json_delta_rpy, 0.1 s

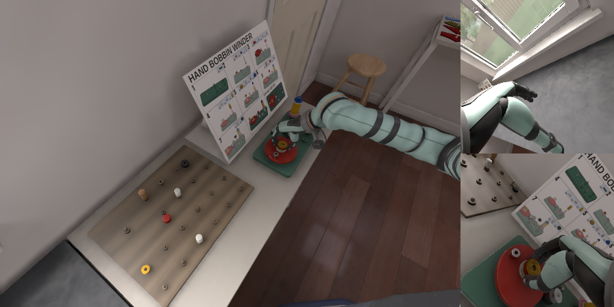R 186 -581 60, -1 1 -100, 80 -60 -1, 26, tips 13 20 104, 20 58 106, 5 59 105. L 537 159 319, 0 0 -100, -100 0 0, 81, tips 13 10 103, 18 -89 104, 3 -90 105. Base. Camera 402 -136 612, -7 -60 -79, -100 8 3

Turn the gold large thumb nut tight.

{"right": {"position": {"x": 0.4, "y": -0.4, "z": 0.4}, "rotation": {"roll": -0.3, "pitch": 0.0, "yaw": -11.6}, "grip": 0.13, "thumb": {"thumb_x": 0.2, "thumb_y": 4.6, "thumb_z": -0.3}, "index": {"index_x": -0.6, "index_y": -1.3, "index_z": -0.7}, "middle": {"middle_x": 0.3, "middle_y": -2.6, "middle_z": -0.8}}}
